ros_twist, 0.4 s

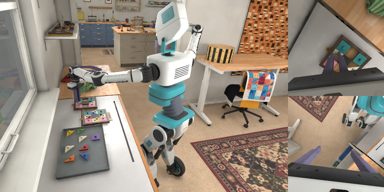R 391 -326 381, 0 0 -100, 0 100 0, 128. L 588 450 43, 0 0 -100, 27 -96 0, 17. Base. Camera -742 1094 786, 61 -66 -44, -71 -70 5

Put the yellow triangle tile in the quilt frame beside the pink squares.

right_twist: {linear: {x: 0.000, y: 0.000, z: 0.000}, angular: {x: 0.00, y: 0.00, z: 0.00}}
right_gripper: {position: 0.128}
left_twist: {linear: {x: -0.077, y: 0.059, z: 0.029}, angular: {x: 0.00, y: 0.00, z: 0.00}}
left_gripper: {position: 0.025}
cmd_vel: {linear: {x: 0.000, y: 0.000}, angular: {z: 0.000}}
